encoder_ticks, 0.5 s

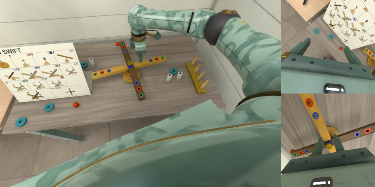R joints 77 32 -85 77 107 -102 2, 533 -205 174, 0 -3 -100, -97 25 -1, 34. L joints 67 81 -59 132 94 -104 -78, 419 383 333, 47 18 -86, 35 -94 -1, 110. Torso joints 421. Base. Camera 99 -25 638, 43 -18 -89, -39 -92 0
2921,2411,1086,2929,3266,886,2070,34,2816,2973,1372,3554,3120,868,1165,110,421,0,0,2048

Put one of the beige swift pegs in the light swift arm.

2901,2629,1077,3085,3243,887,1904,34,2817,2973,1373,3554,3123,865,1167,110,420,0,0,2048
